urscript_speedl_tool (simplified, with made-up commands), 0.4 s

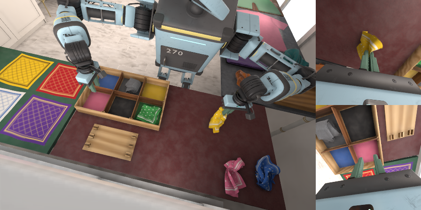R -259 581 433, 0 100 -1, -22 -1 -97, 30. L 395 605 330, 0 100 0, -100 0 7, 3. Base. Camera 793, 7 86 51, 100 -9 0

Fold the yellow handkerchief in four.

right: speedl(in_tool([0.000, 0.000, 0.000, 0.00, 0.00, 0.00]), a=5)
right: rq_move(186)
left: speedl(in_tool([-0.015, 0.101, 0.100, 0.03, 0.00, 0.15]), a=5)
left: rq_move(247)
set_base([0.000, 0.000, 0.000])
